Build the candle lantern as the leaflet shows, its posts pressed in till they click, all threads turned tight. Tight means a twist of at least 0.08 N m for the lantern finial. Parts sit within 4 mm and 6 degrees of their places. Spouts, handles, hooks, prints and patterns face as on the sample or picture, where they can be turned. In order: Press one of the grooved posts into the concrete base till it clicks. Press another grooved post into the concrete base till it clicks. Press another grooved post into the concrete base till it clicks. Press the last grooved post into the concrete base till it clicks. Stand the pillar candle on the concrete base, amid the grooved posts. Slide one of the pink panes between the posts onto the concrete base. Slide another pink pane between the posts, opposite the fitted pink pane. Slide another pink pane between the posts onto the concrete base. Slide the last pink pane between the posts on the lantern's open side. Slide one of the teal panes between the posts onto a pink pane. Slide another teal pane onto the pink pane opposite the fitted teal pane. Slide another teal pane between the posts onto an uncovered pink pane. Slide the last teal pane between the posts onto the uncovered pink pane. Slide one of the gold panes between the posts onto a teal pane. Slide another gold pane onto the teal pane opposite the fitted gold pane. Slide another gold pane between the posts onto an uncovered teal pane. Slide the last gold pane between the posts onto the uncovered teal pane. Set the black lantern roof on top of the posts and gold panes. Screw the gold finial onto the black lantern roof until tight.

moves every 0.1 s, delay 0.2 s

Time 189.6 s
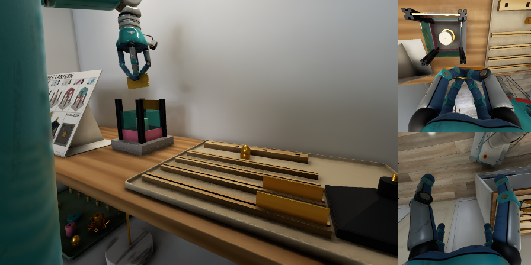C513 R593483218500600500486500599126t500427623i572500623m500572623r428500623e609443148 L455486385508600494597493523002t500508622i508500623m500492623r492500623e408452333 E551512

L492510505500500500500
L496511502
L497510501
L498505500
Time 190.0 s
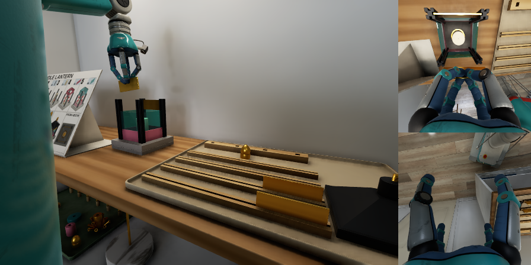C513 R593483218500600500486500599126t500427623i572500623m500572623r428500623e609443148 L448489390509599494597493523002t500508622i508500623m500492623r492500623e407452332 E551512

L499501500
hold
hold
L499503500
L498507500
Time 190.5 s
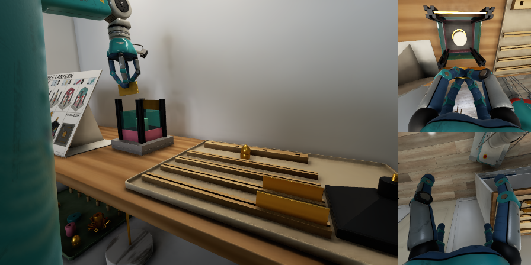C513 R593483218500600500486500599126t500427623i572500623m500572623r428500623e609443148 L447492390509599494597493523002t500508622i508500623m500492623r492500623e407452332 E551512

L496508501
L496507502
L498505500501500502500
L500505499502500504500
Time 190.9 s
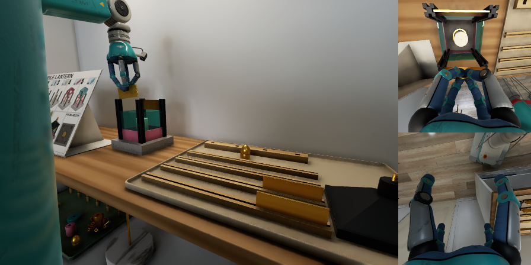C513 R593483218500600500486500599126t500427623i572500623m500572623r428500623e609443148 L447495390509599494597493523002t500508622i508500623m500492623r492500623e406452331 E551512

L501506499503500505500
L501507499503500505500
L501510499503500504500
L501514499502500503500
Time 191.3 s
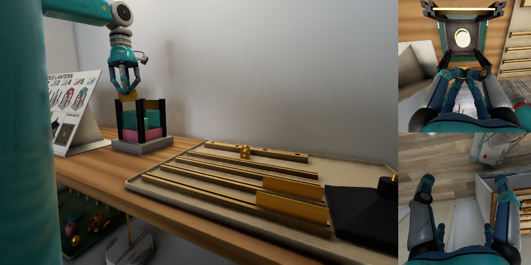C513 R593483218500600500486500599126t500427623i572500623m500572623r428500623e609443148 L447498390504600496597497522002t500508622i508500622m500492623r492500623e406452331 E551512

L500514499
L500511499501500500500
L500505499
hold
